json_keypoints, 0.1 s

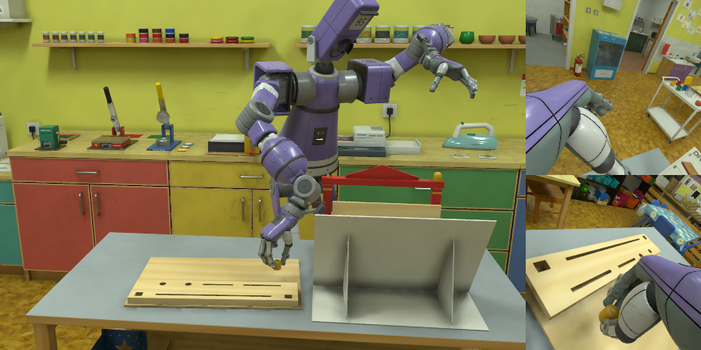R 572 -357 65, 3 1 -100, 11 -99 0, 17, tips 15 29 124, 24 60 125, 6 62 125, -10 40 59. L 477 245 513, 64 -40 -65, -53 -85 0, 96, tips 15 12 123, 21 -106 124, 4 -106 125, -13 -107 122. Base. Camera 1888 -828 704, -92 30 -27, 31 95 0
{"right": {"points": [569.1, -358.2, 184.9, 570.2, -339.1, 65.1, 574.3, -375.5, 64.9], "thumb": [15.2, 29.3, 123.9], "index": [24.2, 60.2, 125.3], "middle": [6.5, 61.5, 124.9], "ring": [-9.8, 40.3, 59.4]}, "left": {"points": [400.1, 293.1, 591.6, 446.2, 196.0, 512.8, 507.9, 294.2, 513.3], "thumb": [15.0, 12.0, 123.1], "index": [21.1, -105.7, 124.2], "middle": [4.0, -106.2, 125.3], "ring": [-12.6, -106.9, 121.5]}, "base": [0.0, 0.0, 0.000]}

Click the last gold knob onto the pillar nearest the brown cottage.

{"right": {"points": [551.7, -339.6, 222.9, 552.2, -328.1, 103.0, 555.4, -349.8, 102.9], "thumb": [16.1, 42.8, 120.2], "index": [22.6, 53.8, 122.5], "middle": [6.1, 54.8, 122.1], "ring": [-9.8, 41.3, 56.4]}, "left": {"points": [399.8, 293.1, 591.6, 446.0, 196.0, 512.8, 507.7, 294.2, 513.3]}}
